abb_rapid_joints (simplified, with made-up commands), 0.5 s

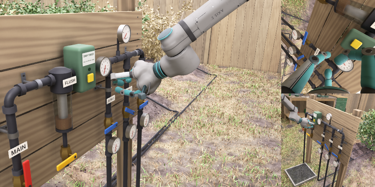R joints 63 17 26 87 78 -26 -61, 227 -706 932, -4 -86 -50, -2 -50 87, 19, tips 0 0 179, 25 15 132, -25 14 132. Camera 1044 -213 1242, -85 -42 -32, -45 89 3
MoveAbsJ [63.1,16.7,26.0,86.8,77.9,-26.1,-60.7], v10, fine, tool0;
g_MoveTo 18.8;
Set_thumb [0.0,0.1,178.6];
Set_index [25.1,14.6,132.3];
Set_middle [-24.6,14.4,132.2];

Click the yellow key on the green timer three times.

MoveAbsJ [60.2,19.3,16.9,86.0,95.7,-28.3,-78.0], v150, fine, tool0;
g_MoveTo 19.0;
Set_thumb [0.0,0.8,178.6];
Set_index [24.7,14.3,131.7];
Set_middle [-24.7,14.5,132.1];
